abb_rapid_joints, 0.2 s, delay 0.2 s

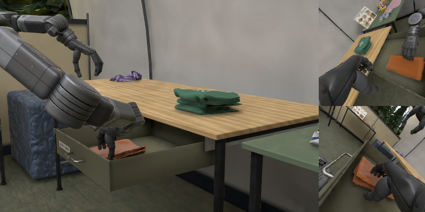R joints 44 49 -66 91 115 -47 -80, 412 -123 689, 1 33 -95, 3 94 33, 62, tips 15 9 124, 21 85 125, 4 86 125, -12 85 122, -28 88 109. L joints 106 55 -99 124 69 -51 41, 456 118 938, 7 -6 -100, -79 61 -9, 50, tips 15 -14 124, 21 -79 125, 4 -80 125, -13 -80 122, -27 -82 109. Torso joints 232. Base. Camera -80 -1216 1062, 54 83 -18, 84 -55 0
T_ROB_R: MoveAbsJ [44.1,48.6,-65.7,91.0,115.0,-46.9,-79.7], vmax, fine, tool0;
T_ROB_R: g_MoveTo 61.7;
T_ROB_R: Set_thumb [15.0,8.7,124.2];
T_ROB_R: Set_index [20.9,85.1,125.4];
T_ROB_R: Set_middle [3.5,85.8,125.5];
T_ROB_R: Set_ring [-12.3,85.5,121.9];
T_ROB_R: Set_little [-27.6,88.1,109.4];
T_ROB_L: MoveAbsJ [106.0,54.9,-99.2,124.1,68.8,-51.0,40.8], vmax, fine, tool0;
T_ROB_L: g_MoveTo 50.4;
T_ROB_L: Set_thumb [14.7,-13.9,124.3];
T_ROB_L: Set_index [20.9,-79.0,125.0];
T_ROB_L: Set_middle [4.2,-79.6,125.4];
T_ROB_L: Set_ring [-12.7,-79.7,121.7];
T_ROB_L: Set_little [-27.3,-82.1,108.9];
Set_torso [231.8];
Set_base [0.0,0.0,0.0];

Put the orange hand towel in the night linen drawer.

T_ROB_R: MoveAbsJ [43.8,48.1,-65.6,90.1,115.1,-46.9,-80.3], vmax, fine, tool0;
T_ROB_R: g_MoveTo 62.0;
T_ROB_R: Set_thumb [15.1,8.5,124.5];
T_ROB_R: Set_index [21.1,85.7,125.8];
T_ROB_R: Set_middle [3.6,85.8,125.4];
T_ROB_R: Set_ring [-13.0,85.9,122.0];
T_ROB_R: Set_little [-27.5,88.2,109.4];
T_ROB_L: g_MoveTo 50.3;
T_ROB_L: Set_thumb [14.8,-13.9,124.3];
T_ROB_L: Set_middle [4.2,-79.6,125.3];
T_ROB_L: Set_ring [-12.6,-79.9,121.7];
T_ROB_L: Set_little [-27.3,-81.4,108.7];
Set_base [0.0,0.2,0.0];
